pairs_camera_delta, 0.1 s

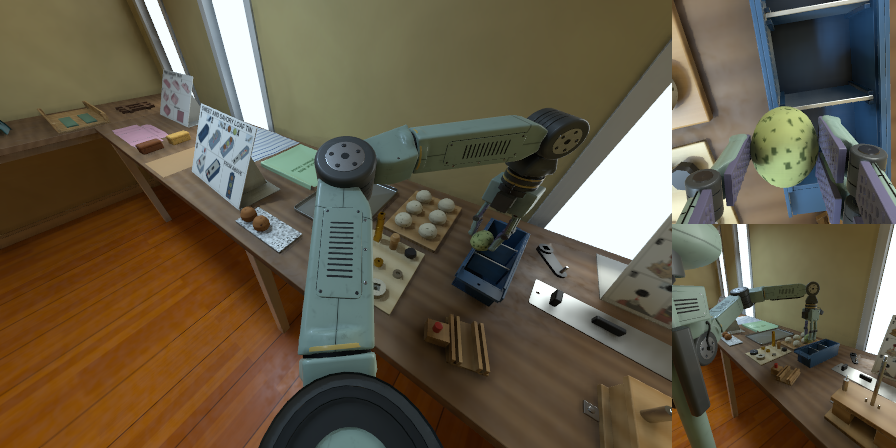R 369 26 551, 0 74 67, 62 53 -58, 44. Base. Camera 534, 0 -73 -68

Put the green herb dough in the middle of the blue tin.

position x=+47 y=-2 z=+6 rotation rx=+0.5 ry=-4.9 rz=-4.5 grip=-2 | base forward=+0 left=+0 turn_left=+0.0
